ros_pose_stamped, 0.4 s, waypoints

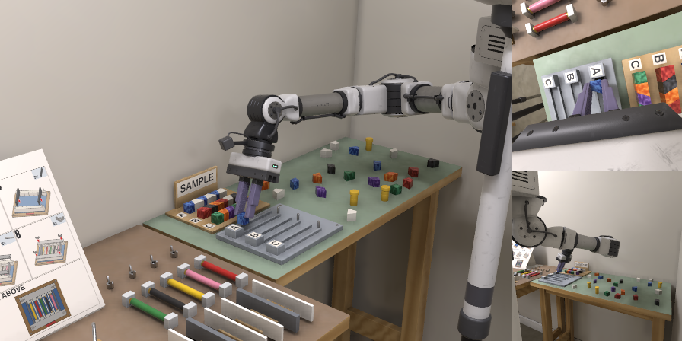R 579 361 56, -21 38 -90, 96 25 -11, 19. Base. Camera -589 1162 701, 76 -54 -36, -57 -82 1
pose: {position: {x: 0.5790, y: 0.3607, z: 0.0559}, orientation: {x: -0.605, y: -0.764, z: -0.088, w: 0.206}}
gripper: {position: 0.0189}
base: {forward: 0.0000, left: 0.0000, turn_left: 0.000}

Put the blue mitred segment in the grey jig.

pose: {position: {x: 0.5803, y: 0.3614, z: 0.0410}, orientation: {x: -0.606, y: -0.763, z: -0.080, w: 0.211}}
gripper: {position: 0.0130}
base: {forward: -0.0001, left: -0.0002, turn_left: 0.000}
